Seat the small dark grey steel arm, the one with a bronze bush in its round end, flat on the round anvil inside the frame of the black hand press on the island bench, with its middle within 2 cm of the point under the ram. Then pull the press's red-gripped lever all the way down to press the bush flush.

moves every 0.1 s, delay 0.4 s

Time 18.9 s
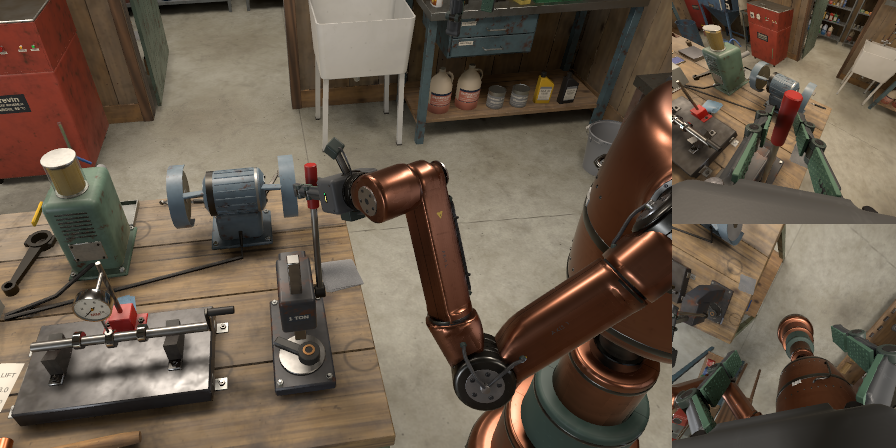C543 R565602507500600500561500580138e651557523 L486660451452551572586510550036e559699372

hold
hold
hold
hold
hold
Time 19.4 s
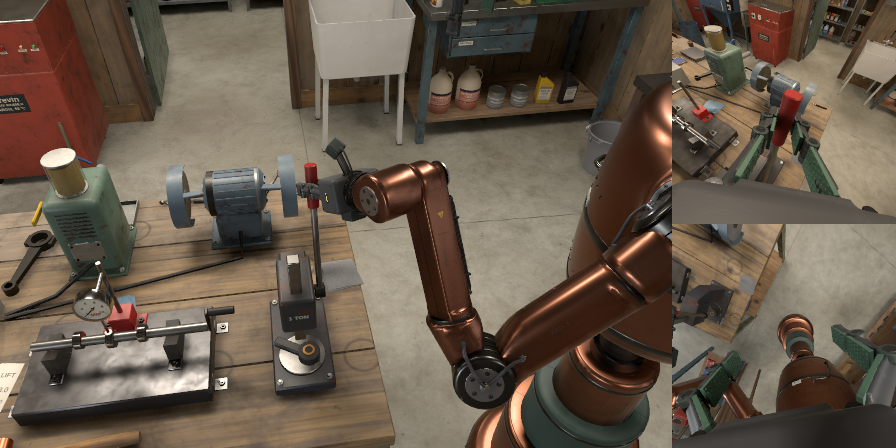C543 R565603507500600500561500580138e651557523 L486660451451551571586511551023e560700373

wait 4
L502496492505500501500
L503494483509500501500
L505492470515500502500
L506492462519500502500
L507494455522500503500
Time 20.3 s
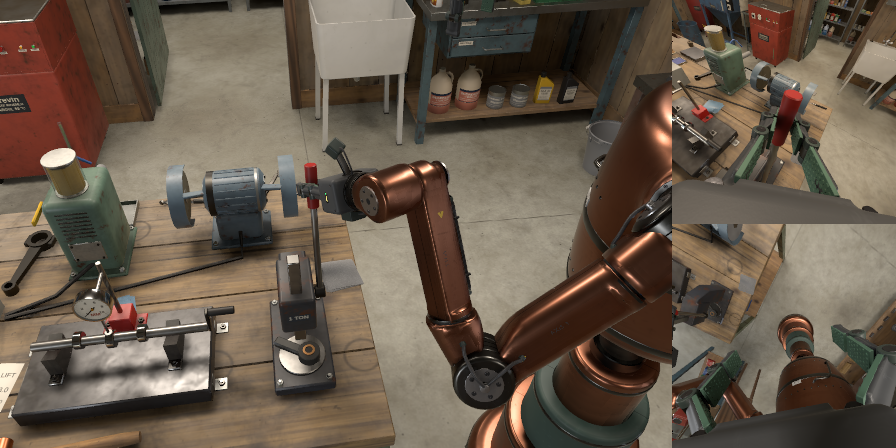C543 R565602507500600500561500580138e651557523 L486660451452551571586511551022e560699373

L507496452523500503500
L507500450523500503500e544531497
L508504450523499502500e544529502
L508508450523499502500e543527505
L507511450523499502500e541524506
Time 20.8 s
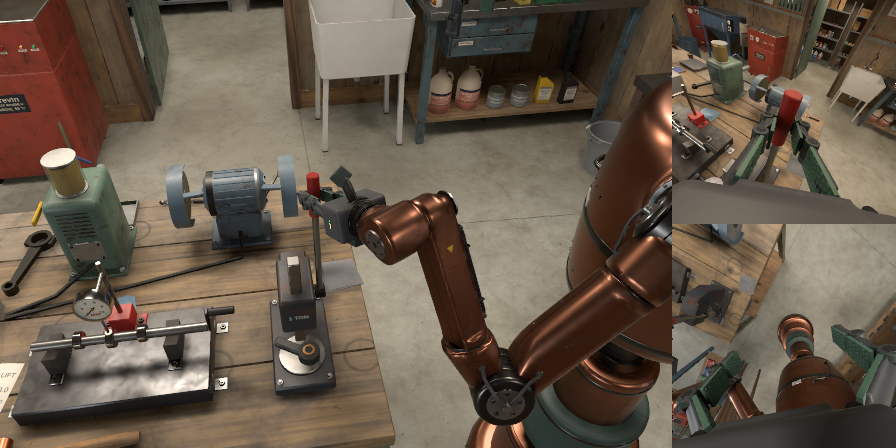C543 R565603507500600500561500580138e651557523 L487658440451534580586503551022e570708369

L507515451523499502500e539521509
L507519452523499501500e536518511
L507523453522499501500e533516514
L507526455522499501500
L507529457522499501500
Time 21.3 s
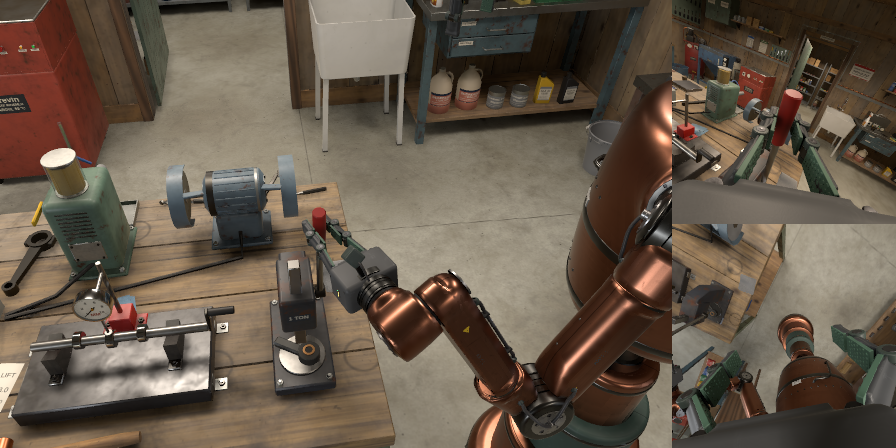C543 R565603507500600500561500580138e651557523 L490660419450502587586490549022e588720369

L507532460522499501500
L506535462522499501500
L506537465521499501500
L506539469521500501500
L505539472520500501500
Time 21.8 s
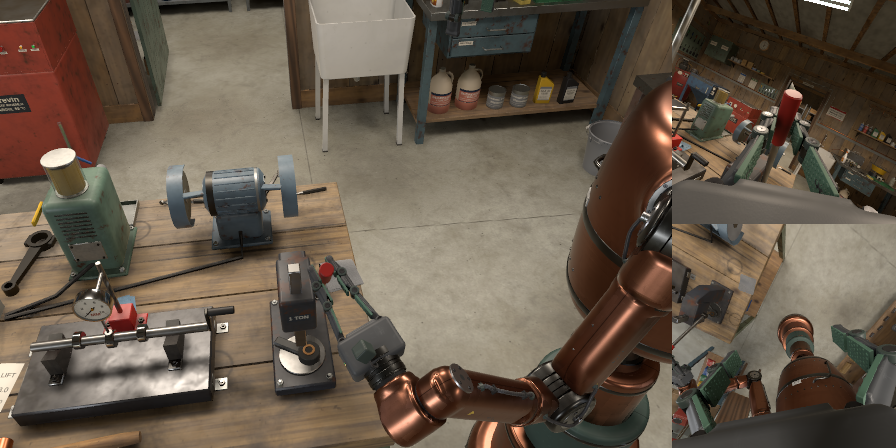C543 R565603508500600500561500580138e651557523 L493669399451469581587478544022e601727376

L505537477517500500500
L504532482515500500500
L503527487511500500500
L503523490509500500500
L503519492507500499500
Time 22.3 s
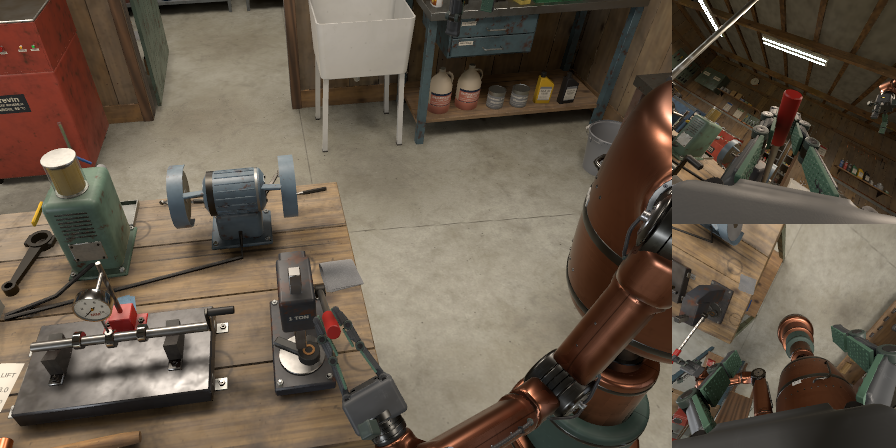C543 R565603508500600500561500580138e651557523 L495684385453441566588468534022e605729384

L503517494506500499500
L502514495505500499500
L502514496504500499500
hold
L502513496
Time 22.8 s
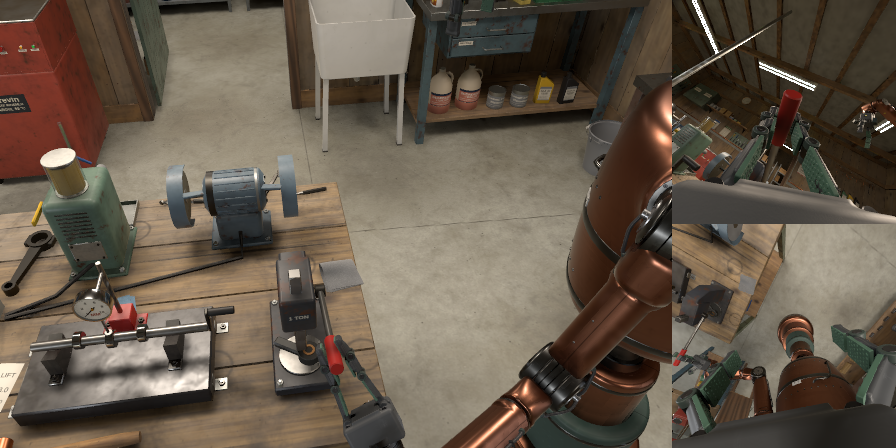C543 R565603508500600500561500580138e651557523 L496695379455428552589464528022e603728387

L502513496
hold
hold
L502505499496501498500
L501496503491501497500
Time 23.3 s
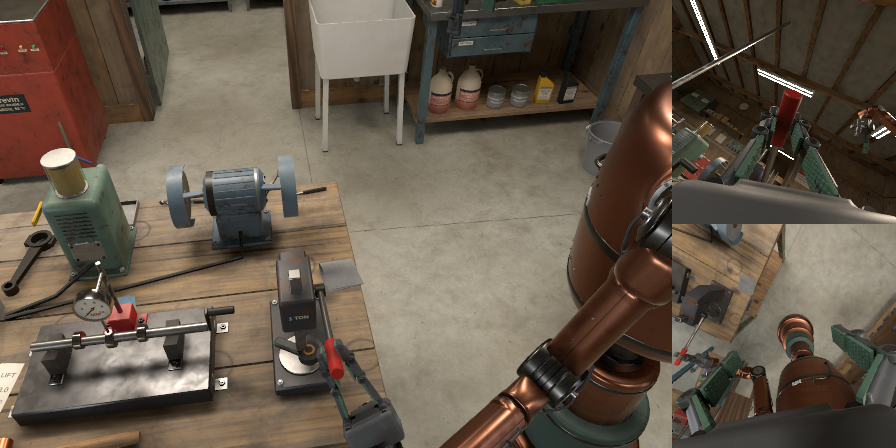C543 R566602508500600500561500580138e651557523 L496696378455425548589464526022e602728388

L500484509485501496500
L499472515480501496500
L499462522477501497500
L498460526476501497500
R500500500 L497460530475501497500
L497462533475501497500
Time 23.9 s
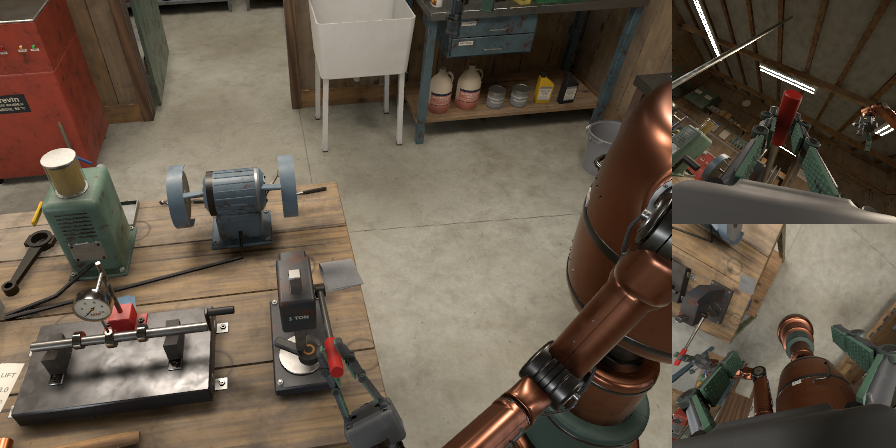C543 R565603507500600500561500580138e651557523 L496694379453429553588463528022e604729387

L496464536475501497500e490495480
L496467538476501498500
L495470541476501498500
L495473543476501498500
L495476545476501498500
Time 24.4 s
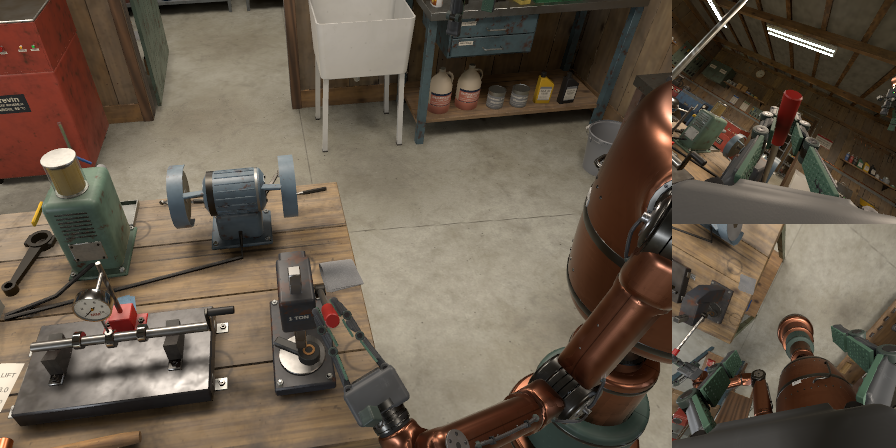C543 R565602507500600500561500580138e651557523 L494678390450453573587469540022e606729380

L494479547476501498500
L494483548476502498500
L494486549477502497500e459478490
L494490550477502497500e457475495
L494493550477501497500
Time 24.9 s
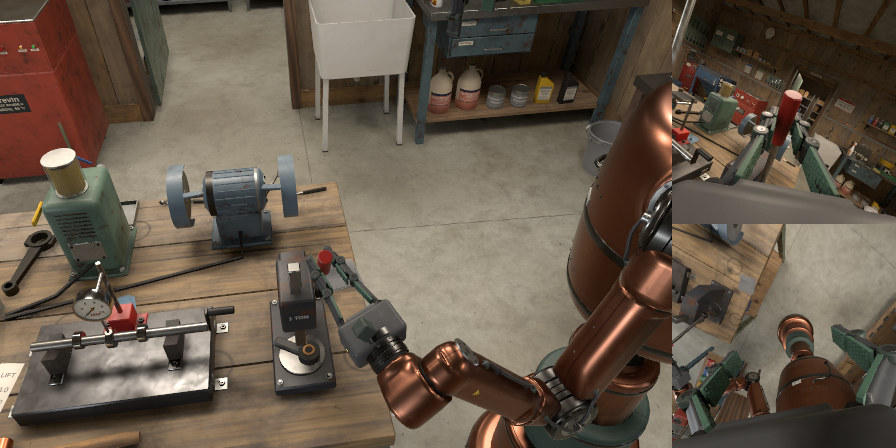C543 R566602507500600500561500580138e651557523 L492664407448485584585481549022e598725371

L494497549478501497500
L494500546479501497500
L495502541482502498500
R500500500 L496503535485501498500
L496504527488501498500
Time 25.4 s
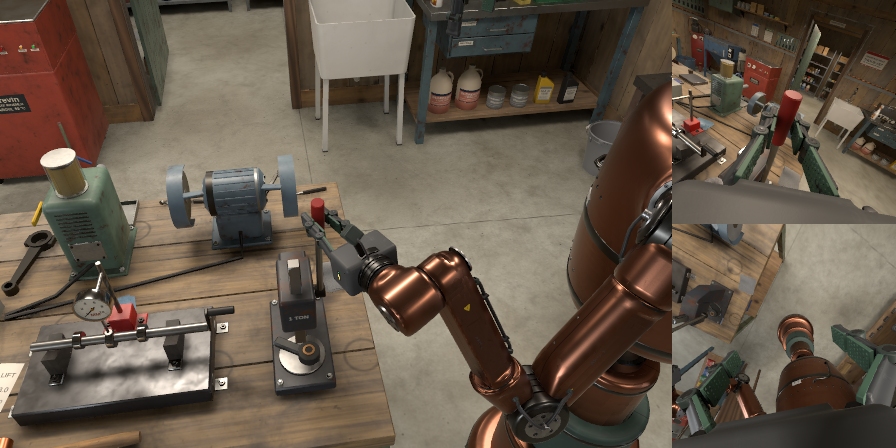C543 R565602507500600500561500580138e651557523 L489658427449518584585495553022e581715366

L497504522490501498500
L498503517492501499500
L498503513494501499500
L499502508
hold
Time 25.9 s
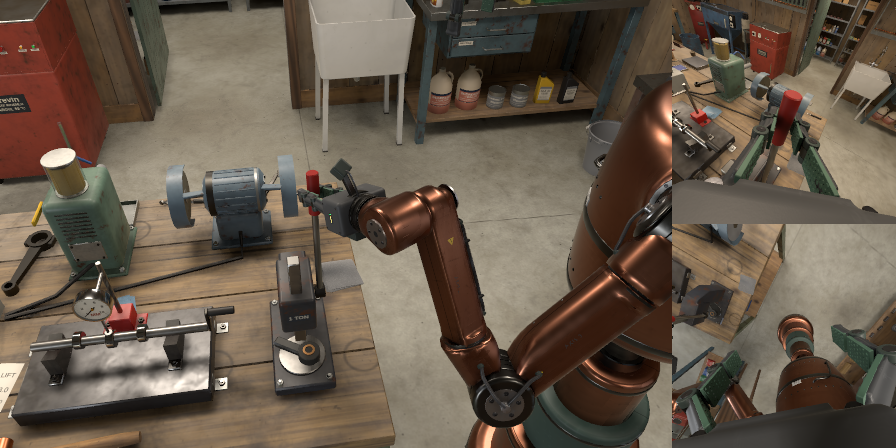C543 R565603507500600500561500580138e651557523 L487658444450542576585506552022e565703368

hold
L500499500
hold
hold
L500499499500500500516
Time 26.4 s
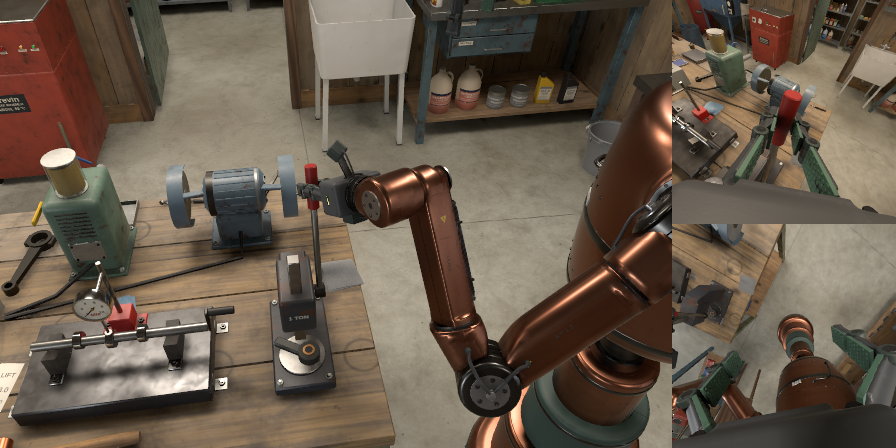C543 R565603508500600500561500580138e651557523 L486660450451549572585510551022e561699369

hold
hold
hold
hold
hold
L503497497500500500518
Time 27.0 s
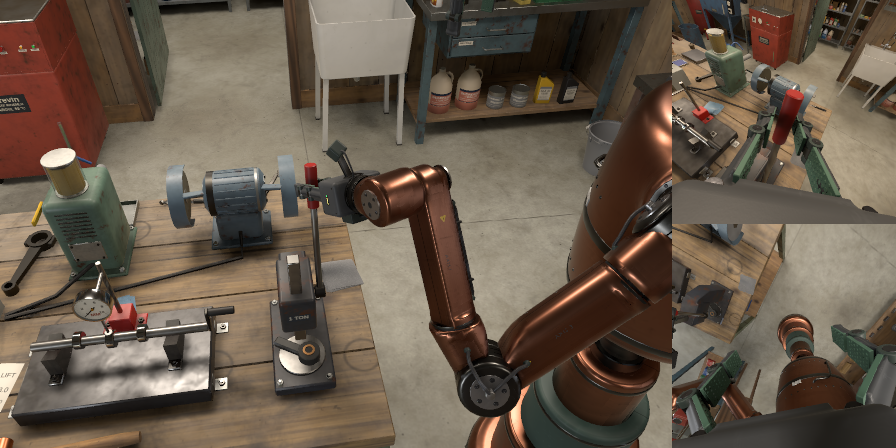C543 R565603507500600500561500580138e651557523 L486660450451549572585510551034e561699369

L508493490e501500497
L514487480
L518482471
L521480462
L522480455
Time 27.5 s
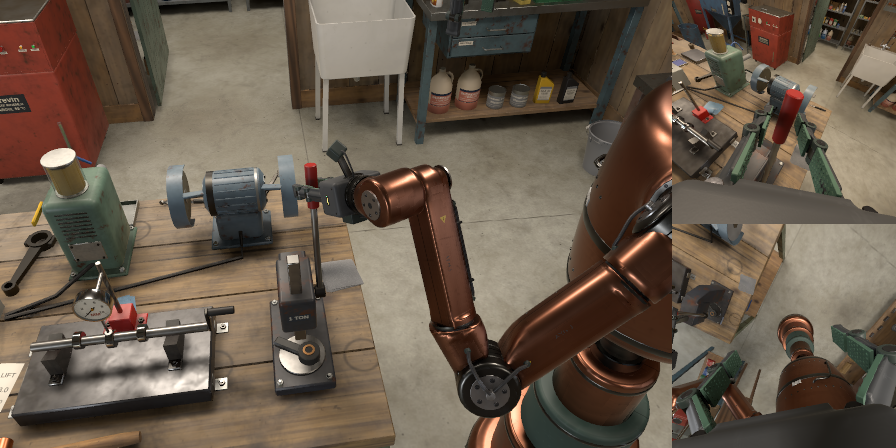C543 R565603508500600500561500580138e651557523 L486659449451549572585510551043e561699369

L521482452500501499500e507496475
L518486453
L513490458
L510494464e510497478
L507496474e509496479
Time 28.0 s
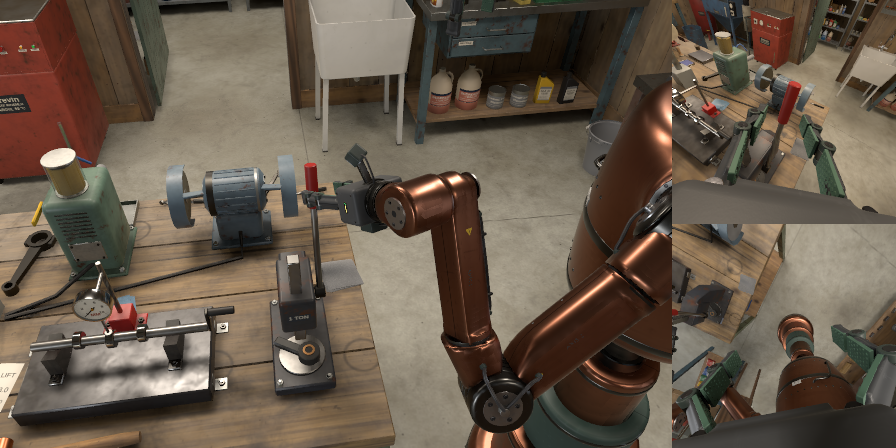C543 R565603507500600500561500580138e651557523 L494652435451549572585510551056e562698362

L504498485e506496484
hold
L500500499500500500500
hold
hold
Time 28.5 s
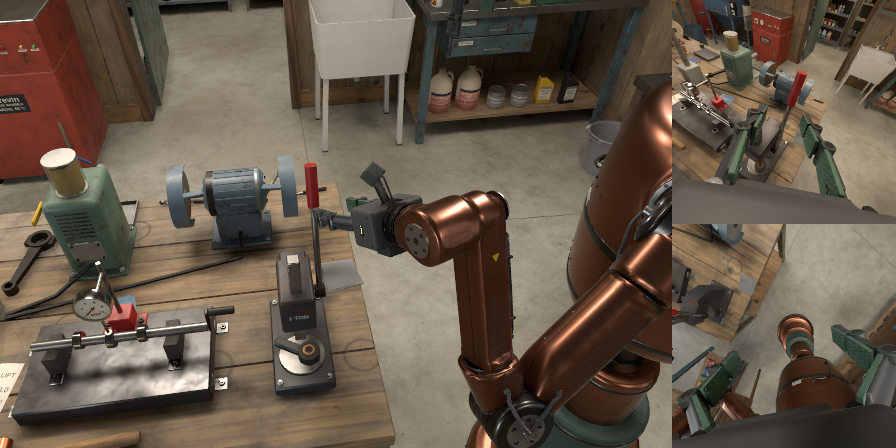C543 R565602507500600500561500580138e651557523 L499648419452549573586509551056e566696353

hold
hold
hold
hold
L501501500
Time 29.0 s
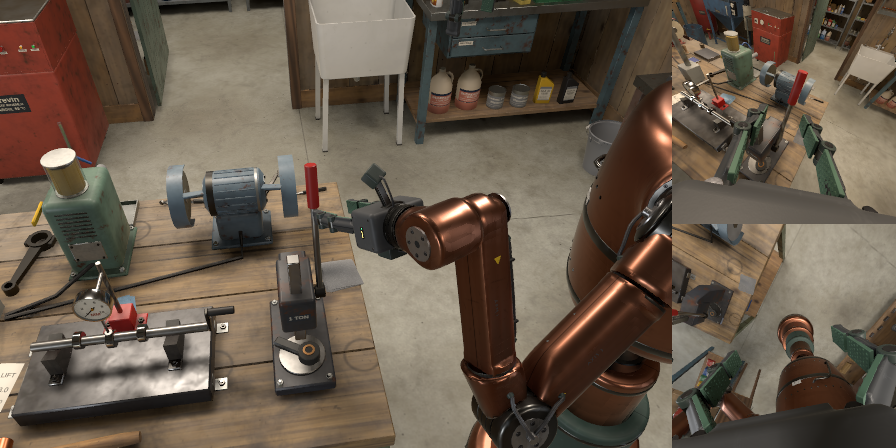C543 R565603507500600500561500580138e651557523 L499648418452549573586509551056e567696351

hold
hold
L500499500
hold
hold
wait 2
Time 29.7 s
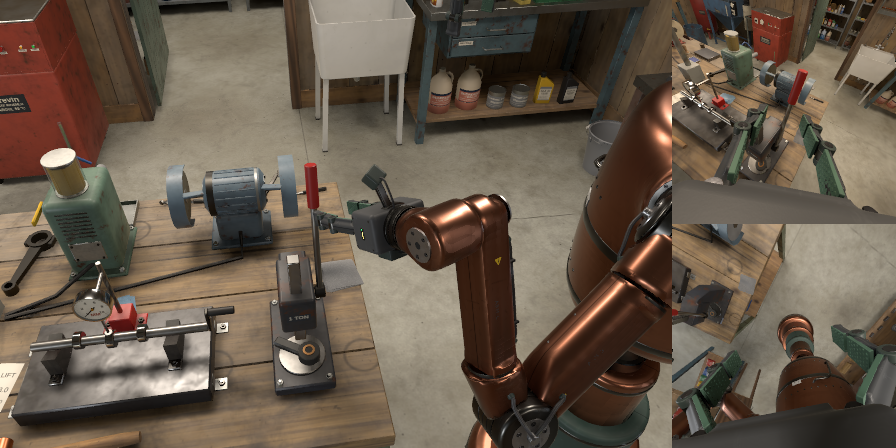C543 R565603507500600500561500580138e651557523 L499649418452549573586509551056e567696351

hold
hold
hold
hold
hold
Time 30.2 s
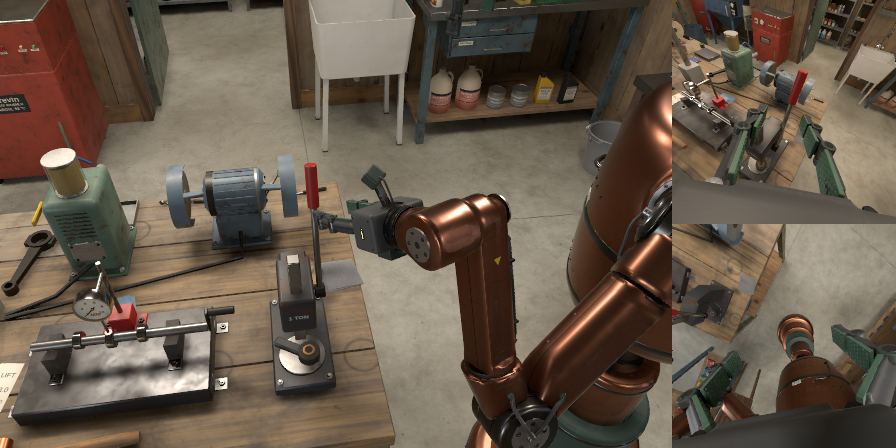C543 R565603507500600500561500580138e651557523 L499649418452549573586509551056e567696351

hold
hold
hold
hold
hold
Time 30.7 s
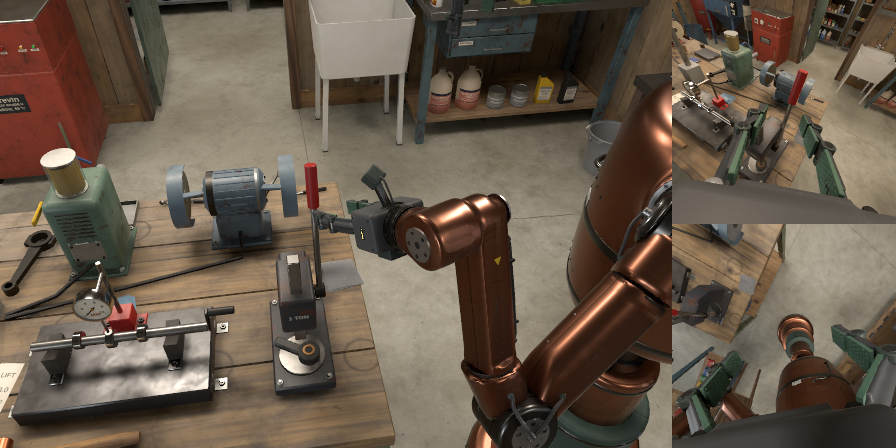C543 R565603507500600500561500580138e651557523 L499649418452549573586509551056e567696351

done
